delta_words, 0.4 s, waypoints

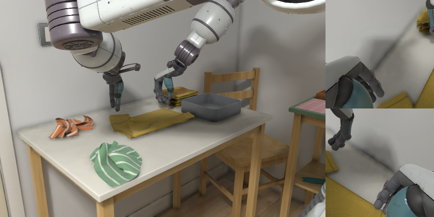R 8 375 1312, 0 100 0, -68 0 74, 19, tips 21 39 153, 30 78 155, 6 78 154. L -200 378 1234, -1 100 1, 23 2 -97, 36, tips 21 -30 153, 30 -86 154, 6 -86 155. Camera 439, 0 30 95, 100 0 0

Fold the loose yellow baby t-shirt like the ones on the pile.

R left 10 down 8 away 9 tipaway 0 open 17t500491500i500508500m500508500 L left 2 down 11 away 2 tipaway 0 open 1t500500500i500500500m500499500
